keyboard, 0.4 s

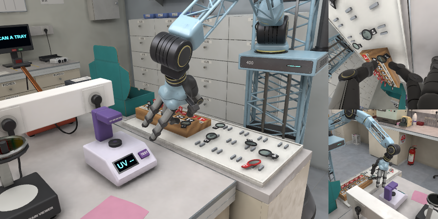R 45 329 811, 12 85 52, -90 31 -30, 27, tips 0 -27 176, 30 124 157, 0 24 178, -30 125 157. Camera 430, -2 35 94, 100 5 0

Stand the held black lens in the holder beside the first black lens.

> a1 f12 s6 i10 e23 j15 x1
